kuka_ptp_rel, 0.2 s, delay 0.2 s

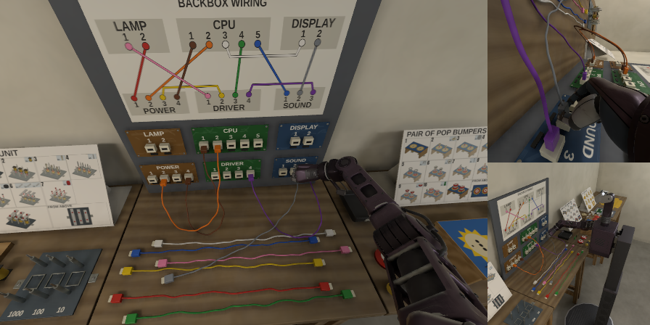R joints 49 37 -43 47 108 -56 -138, 636 -254 966, 73 8 -68, -14 99 -4, 5, tips 16 27 104, 13 53 105, 5 37 52, -9 36 47, -18 35 43. Torso joints 800. Base. Head -4 43. Camera 128 -10 1526, 73 -6 -68, -8 -100 0

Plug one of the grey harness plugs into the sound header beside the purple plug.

PTP_REL {A1 0.38, A2 -0.02, A3 -0.27, A4 -0.16, A5 -0.43, A6 -0.26, A7 1.20}
GRIP(0.0)
